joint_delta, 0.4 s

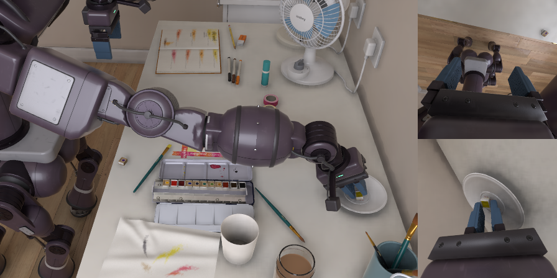R joints 109 36 -13 19 36 -50 91, 1063 -331 768, 62 2 -79, -78 10 -61, 16. L joints 125 33 -57 132 100 -107 127, 457 -42 951, 0 0 -100, 0 -100 0, 94. Torso joints 52. Camera 768 -985 1485, -4 74 -67, 100 6 0

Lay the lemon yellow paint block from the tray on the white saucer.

R497501500505499501502515 L500500500499500500499500
